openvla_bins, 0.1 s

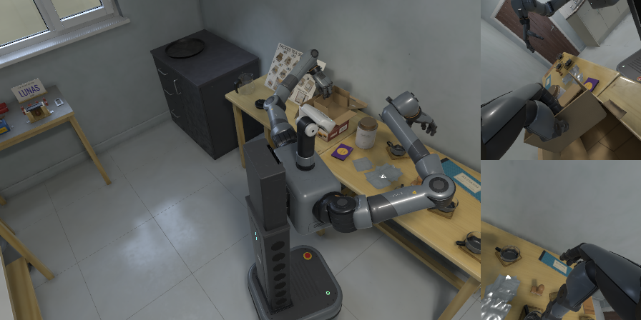R 721 -112 1406, 11 72 69, 94 -30 16, 96, tips 17 -13 122, 29 106 123, 6 107 125, -18 107 121. L 461 -350 1853, 31 68 67, -54 -45 71, 0, tips 17 -37 123, 24 -52 125, 6 -52 124, -14 -43 56. Base. Camera 2055, -11 -71 -69

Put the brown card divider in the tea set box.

128 128 128 128 128 128 255 128 128 128 128 128 128 128 128 128 128 128 128 127 130 130 127 127 130 0 128 128 128 128 128 128 128 128 128 128 128 128 128 128 128
